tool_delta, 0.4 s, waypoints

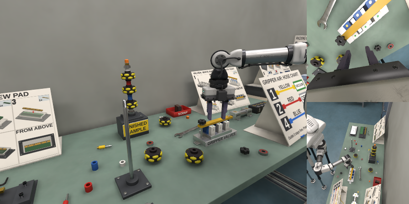R 242 253 628, 0 100 1, 100 0 2, 45. Base. Camera 1238, -1 28 96, 100 5 0

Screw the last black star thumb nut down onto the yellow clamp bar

R467544501500500404500 B500500500
